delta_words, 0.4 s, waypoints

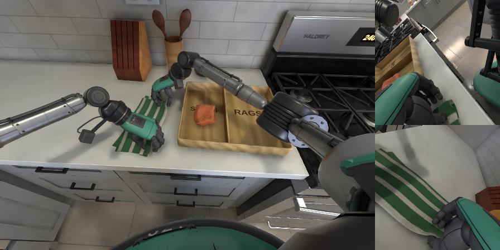R -97 450 479, 0 100 0, -99 0 13, 23, tips 15 28 125, 21 66 126, 4 65 125, -13 64 122, -28 69 110. L -125 450 264, 1 100 -1, -99 1 13, 22, tips 15 -28 124, 21 -65 125, 4 -65 125, -12 -63 122, -28 -67 110. Base. Camera 1387, 1 78 63, 100 -1 0

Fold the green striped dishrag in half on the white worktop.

R right 1 up 12 open 5t500497500i499503499m500503500r501505500l501502499 L right 1 up 12 near 1 open 6t500503500i500496500m499496500r500494499l501496499 B500500500
